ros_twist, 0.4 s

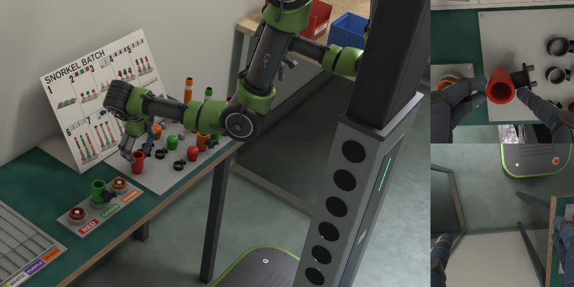R 334 -260 887, 0 0 -100, 0 100 0, 126, tips 0 -75 146, 12 74 147, -12 74 147. L 446 257 836, 0 0 -100, -12 -99 0, 38, tips 0 28 145, 12 -28 147, -12 -28 146. Base. Camera -468 1309 1984, 42 -67 -62, -80 -60 10

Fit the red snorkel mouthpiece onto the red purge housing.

right_twist: {linear: {x: 0.000, y: 0.000, z: 0.000}, angular: {x: 0.00, y: 0.00, z: 0.00}}
right_gripper: {position: 0.126}
right_thumb: {thumb_x: 0.000, thumb_y: 0.000, thumb_z: 0.000}
right_index: {index_x: 0.000, index_y: 0.000, index_z: 0.000}
right_middle: {middle_x: 0.000, middle_y: 0.000, middle_z: 0.000}
left_twist: {linear: {x: -0.001, y: 0.001, z: 0.001}, angular: {x: 0.00, y: 0.00, z: 0.00}}
left_gripper: {position: 0.035}
left_thumb: {thumb_x: 0.000, thumb_y: -0.013, thumb_z: 0.000}
left_index: {index_x: 0.000, index_y: 0.023, index_z: -0.001}
left_middle: {middle_x: 0.000, middle_y: 0.020, middle_z: -0.001}
cmd_vel: {linear: {x: 0.000, y: 0.000}, angular: {z: 0.000}}
